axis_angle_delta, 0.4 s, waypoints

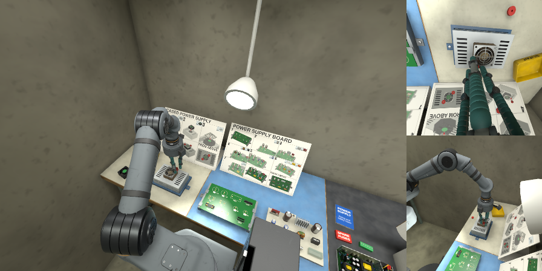R 375 -426 105, 1 0 -100, 70 72 1, 30. Base. Camera -25 92 887, 32 -69 -65, -91 -42 0

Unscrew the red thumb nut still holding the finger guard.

position: 0.0 -0.1 0.0; rotation: 0.00 0.00 1.00 2.3; gripper: 1.3
base: 0.0 0.0 0.0
